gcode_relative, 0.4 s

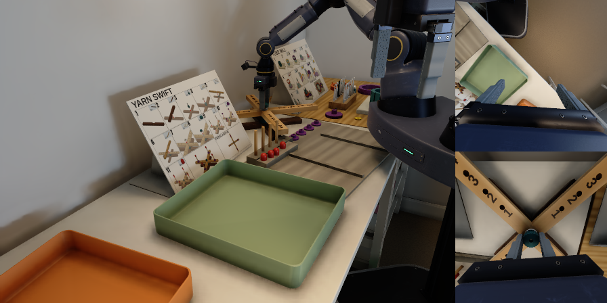R 399 -545 96, 1 0 -100, -59 -81 0, 33. L 419 324 405, 0 0 -100, 0 100 0, 110. Base. Camera 749 803 540, -13 -90 -42, -99 16 -3

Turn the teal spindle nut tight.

T1 G91 G1 X-0.7 Y-0.5 Z-1.1 A-0.1 B0.0 C-22.3 S0.0
